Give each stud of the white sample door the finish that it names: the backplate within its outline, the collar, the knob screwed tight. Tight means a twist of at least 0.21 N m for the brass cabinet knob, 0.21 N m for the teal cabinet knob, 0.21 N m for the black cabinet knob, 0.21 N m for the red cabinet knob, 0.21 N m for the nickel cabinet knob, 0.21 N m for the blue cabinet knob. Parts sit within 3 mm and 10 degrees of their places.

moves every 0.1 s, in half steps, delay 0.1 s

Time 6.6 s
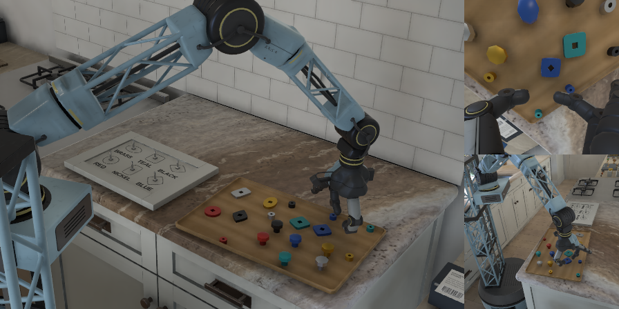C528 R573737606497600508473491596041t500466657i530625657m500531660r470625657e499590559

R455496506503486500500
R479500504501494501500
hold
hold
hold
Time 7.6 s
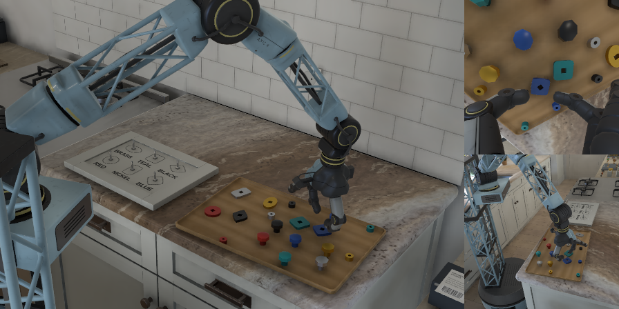C528 R565738608496599510465490593041t500466657i530625657m500531660r470625657e499588558

R499536501
R500534500
R500526500
R500516500
hold
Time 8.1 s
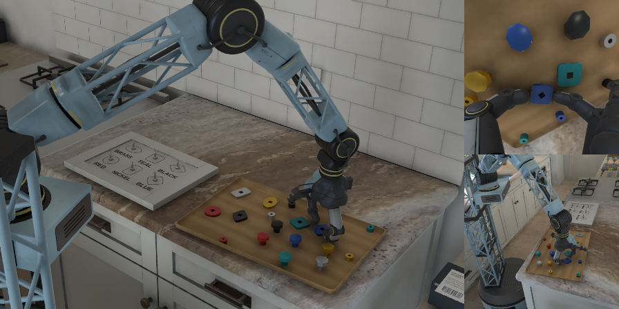C528 R565746608496599510466490593041t500466657i530625657m500531660r470625657e501593559

R499504499
hold
Rt500500501
R499502501
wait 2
R500500500t500504501m500497500
R500498500t500505500m500495500
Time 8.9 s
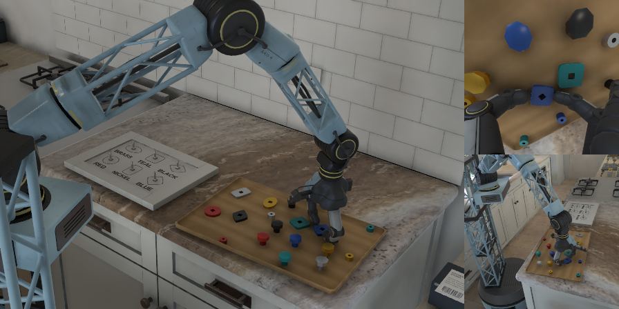C528 R565746608497599510466490593040t500467658i530625657m500531660r470625657e501593560

R499498501t500505500
Rt500504500m500500501
Rt500500499i500499501m500498499r500499501
Rt500501499i500493506m500495498r500493506
hold
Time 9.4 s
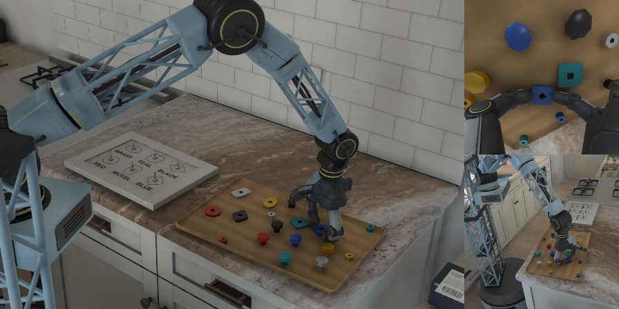C528 R565746608497599510466490593034t500470658i530624658m500528660r470624658e501593559

R500498500t500502499i500493506m500494498r500493506
R500492500i500492506r500492506
R500484500t500503499i500492506r500492506
R500474500i500492506r500492506
R500466500i500492505r500492505
